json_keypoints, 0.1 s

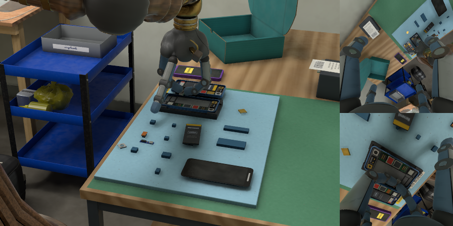R 573 156 42, 0 -2 -100, -95 32 0, 5, tips 0 -12 163, 140 0 163, 0 13 163, -140 0 162. L 738 285 449, 0 0 -100, 0 -100 0, 195, tips 0 110 179, 110 0 179, 0 -110 179, -110 0 179. Camera 794 -1040 629, -19 86 -47, 98 22 1
{"right": {"points": [572.9, 157.8, 162.2, 584.7, 151.9, 42.2, 560.6, 160.0, 42.1], "thumb": [0.0, -12.4, 162.9], "index": [140.1, 0.0, 162.8], "middle": [0.2, 12.7, 162.8], "ring": [-140.1, 0.0, 162.3]}, "left": {"points": [738.7, 284.7, 569.4, 738.3, 177.0, 449.4, 738.3, 392.4, 449.4], "thumb": [0.0, 109.7, 178.9], "index": [109.7, 0.0, 178.8], "middle": [0.0, -109.8, 178.8], "ring": [-109.8, 0.0, 178.8]}}

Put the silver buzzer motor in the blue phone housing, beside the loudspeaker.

{"right": {"points": [553.3, 153.6, 160.5, 564.1, 149.6, 40.5, 540.9, 152.7, 40.6], "thumb": [0.0, -11.4, 162.3], "index": [142.8, 0.0, 160.4], "middle": [0.2, 11.6, 161.9], "ring": [-140.0, 0.0, 162.4]}, "left": {"points": [738.8, 284.7, 569.1, 738.3, 177.2, 448.9, 738.4, 392.6, 449.3]}}
